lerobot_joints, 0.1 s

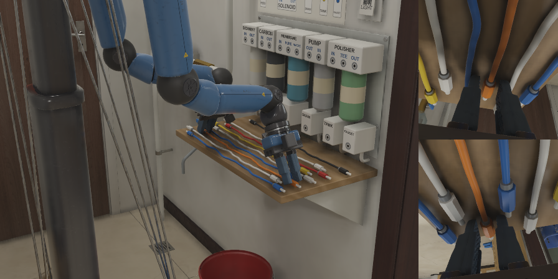R joints -11 0 80 -30 -86 105, 414 -266 18, 0 -50 -86, 100 -1 0, 22. L joints -18 2 77 -28 -89 110, 420 217 18, 1 50 -87, -100 1 0, 22. Torso joints 805. Base. Camera -399 -1253 590, 46 82 -34, 87 -50 -2
{"right_j1.pos": -10.6, "right_j2.pos": -0.3, "right_j3.pos": 79.6, "right_j4.pos": -29.8, "right_j5.pos": -86.2, "right_j6.pos": 105.2, "right_grip.pos": 24, "left_j1.pos": -17.9, "left_j2.pos": 2.2, "left_j3.pos": 77.0, "left_j4.pos": -28.3, "left_j5.pos": -89.0, "left_j6.pos": 110.4, "left_grip.pos": 24, "t1.pos": 804.9, "forward.pos": 0.0, "left.pos": 0.0, "turn_left.pos": 0.0}

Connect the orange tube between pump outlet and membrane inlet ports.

{"right_j1.pos": -10.6, "right_j2.pos": -0.3, "right_j3.pos": 79.7, "right_j4.pos": -29.8, "right_j5.pos": -86.3, "right_j6.pos": 105.2, "right_grip.pos": 3, "left_j1.pos": -18.0, "left_j2.pos": 2.1, "left_j3.pos": 77.0, "left_j4.pos": -28.4, "left_j5.pos": -89.0, "left_j6.pos": 110.5, "left_grip.pos": 0, "t1.pos": 804.9, "forward.pos": 0.1, "left.pos": -0.2, "turn_left.pos": 0.0}
